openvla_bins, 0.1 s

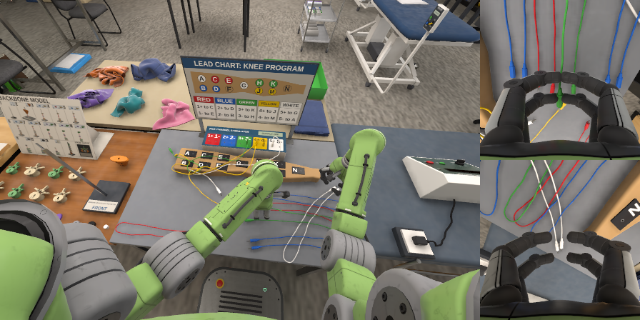R 360 98 747, 0 58 82, -52 -70 49, 20, tips 19 -18 131, 18 18 130, -18 18 130, -18 -17 130. L 80 188 751, 2 57 82, -2 82 -57, 0, tips 19 7 130, 18 -4 130, -18 -10 129, -18 10 129. Base. Camera 1539, 0 -58 -82

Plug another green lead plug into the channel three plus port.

128 128 128 128 128 128 39 128 128 128 128 128 128 128 128 128 128 128 128 125 109 128 135 135 114 0 128 128 128 128 128 128 128 128 128 128 128 128 128 128 128
